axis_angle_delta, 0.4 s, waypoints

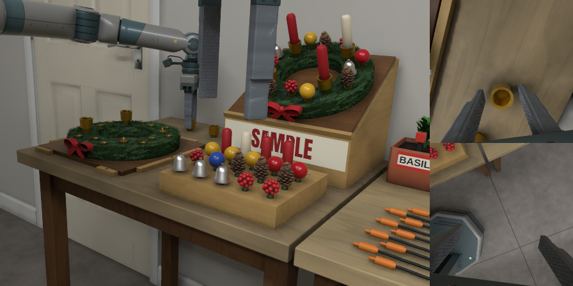R 457 -393 269, 0 0 -100, 0 -100 0, 128. L 726 485 27, 0 0 -100, 52 86 0, 56. Base. Camera 230 -881 358, 38 89 -26, 92 -38 4

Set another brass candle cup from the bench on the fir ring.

right position: 0.0 0.0 0.0
left position: 0.0 0.0 -0.1; rotation: -0.13 0.22 0.97 0.2; gripper: 2.4
base: 0.0 0.0 0.0
